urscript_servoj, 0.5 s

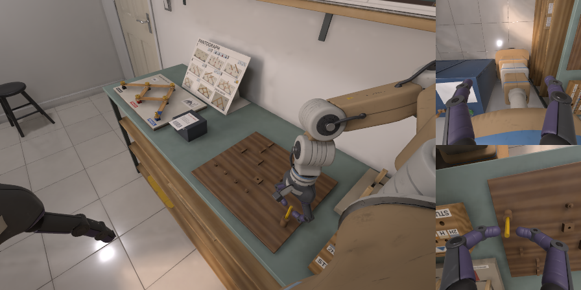R joints 92 83 -118 133 -70 -17 147, 201 -425 90, 0 0 -100, 98 -19 0, 24, tips 0 -21 130, 0 20 131. L joints 127 2 -90 105 -81 36 -74, 284 48 350, -1 0 -100, 0 -100 0, 126, tips 0 75 146, 0 -74 147. Torso joints 585. Base. Head -40 42. Camera 80 -57 641, 57 -48 -67, -64 -77 0
servoj([1.6105, 1.4561, -2.0620, 2.3160, -1.2220, -0.3013, 2.5643]) # right
rq_move(207) # right
set_thumb([0.000, -0.021, 0.130]) # right
set_index([0.000, 0.020, 0.131]) # right
servoj([2.2126, 0.0299, -1.5655, 1.8241, -1.4138, 0.6243, -1.2932]) # left
rq_move(0) # left
set_thumb([0.000, 0.075, 0.146]) # left
set_index([0.000, -0.074, 0.147]) # left
set_torso([0.585])
set_base([0.000, 0.000, 0.0000])
set_head([-0.6995, 0.7348])

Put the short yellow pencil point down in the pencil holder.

servoj([1.6054, 1.4611, -2.0638, 2.3140, -1.2124, -0.3074, 2.5559]) # right
rq_move(230) # right
set_thumb([0.000, -0.015, 0.130]) # right
set_index([0.000, 0.015, 0.131]) # right
set_base([0.000, 0.000, 0.0001])
set_head([-0.6982, 0.7349])
